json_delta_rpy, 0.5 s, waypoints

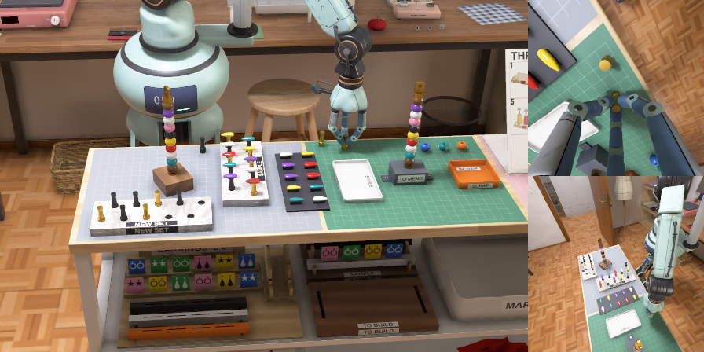R 320 447 37, 0 0 -100, -43 90 0, 6, tips 0 -11 147, 10 6 148, -8 5 148. Base. Camera 1926 93 965, -84 8 -54, 8 100 1

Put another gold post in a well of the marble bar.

{"arm": {"position": {"x": 4.7, "y": -5.3, "z": 38.5}, "grip": 0.03, "thumb": {"thumb_x": 0.0, "thumb_y": 16.1, "thumb_z": -10.7}, "index": {"index_x": -20.4, "index_y": -12.5, "index_z": -15.5}, "middle": {"middle_x": 20.5, "middle_y": -12.5, "middle_z": -15.9}}, "base": {"forward": -0.2, "left": -0.1, "turn_left": 0.0}}
